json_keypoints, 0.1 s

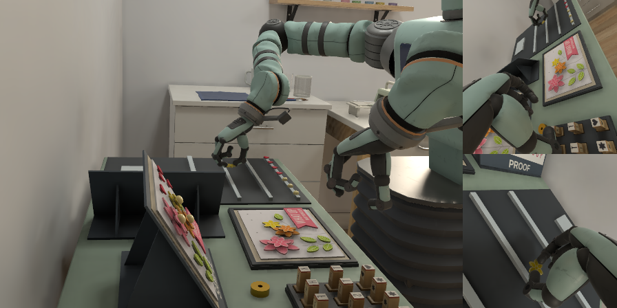R 478 -136 833, 0 0 -100, 96 26 0, 6, tips 14 25 90, 15 51 92, 6 37 57. L 398 359 935, 0 0 -100, -47 88 0, 25, tips 13 -13 91, 13 -65 92, 6 -36 63. Base. Camera 658 920 1152, -17 -95 -26, -99 16 5
{"right": {"points": [478.0, -135.9, 953.0, 465.2, -139.6, 833.0, 490.5, -132.7, 833.0], "thumb": [14.4, 24.9, 90.3], "index": [14.9, 50.8, 91.8], "middle": [5.5, 36.6, 57.0]}, "left": {"points": [397.5, 359.4, 1054.9, 386.9, 379.4, 934.8, 408.5, 339.4, 934.9], "thumb": [13.0, -12.7, 90.9], "index": [13.3, -65.4, 91.6], "middle": [5.6, -36.1, 62.5]}, "base": [0.0, 0.0, 0.000]}

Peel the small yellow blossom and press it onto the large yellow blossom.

{"right": {"points": [474.6, -104.7, 959.7, 462.9, -108.5, 839.7, 485.9, -101.4, 839.7], "thumb": [14.0, 26.4, 89.4], "index": [15.2, 48.1, 90.4], "middle": [5.5, 36.6, 56.7]}, "left": {"points": [397.4, 359.3, 1054.9, 386.8, 379.4, 934.9, 408.5, 339.3, 935.0], "thumb": [12.9, -12.7, 90.9], "index": [13.3, -65.4, 91.5], "middle": [5.6, -36.1, 62.6]}, "base": [-0.1, -0.1, 0.000]}
